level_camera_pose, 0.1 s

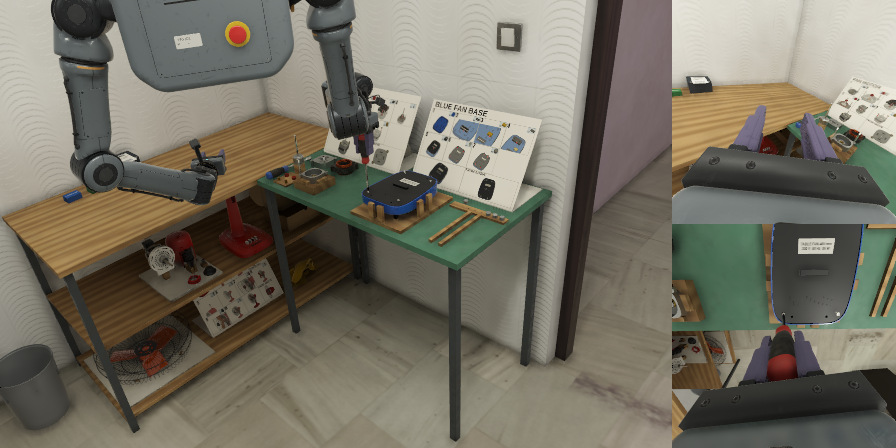R 14 703 1644, 0 100 0, 81 0 -59, 30. L -466 662 1622, -6 6 100, 100 0 6, 50. Base. Camera 933, -6 51 86, 99 11 0
R504676661500600500581500441030 L384665655494506600600500506050 B500500500

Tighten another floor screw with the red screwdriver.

R503675661500600500589499454000
